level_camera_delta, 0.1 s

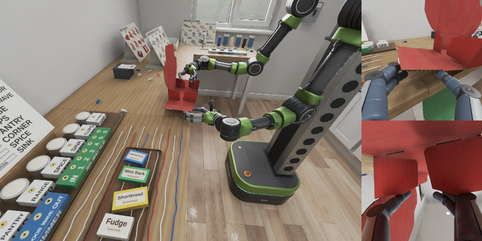R 49 427 976, -28 19 -94, 95 -4 -29, 44, tips 0 -31 145, 12 30 146, -12 30 146. L 62 459 659, -84 15 52, 54 13 83, 54, tips 0 36 145, 12 -35 147, -12 -35 147. Base. Camera 506, 2 62 79, 100 -4 0

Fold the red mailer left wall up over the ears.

R500500500500500499499t500500500i500500500m500500500 L493500483485508508501t500501501i500499500m500499500 B500500500
